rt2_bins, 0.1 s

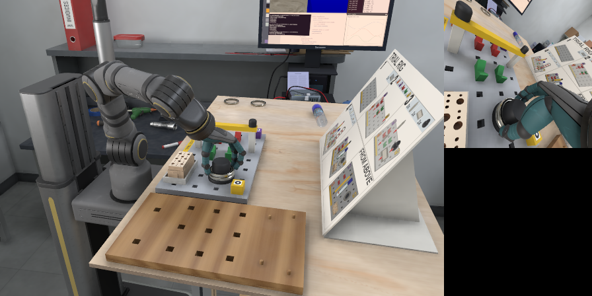R 411 -211 42, 0 1 -100, 76 65 1, 54, tips 14 6 104, 18 72 105, 4 72 105. Base. Camera 578 -894 438, -21 87 -44, 97 23 -1

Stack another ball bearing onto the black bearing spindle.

0 128 128 128 128 128 128 79 128 127 128 128 129 128 128 129 128 128 128 128
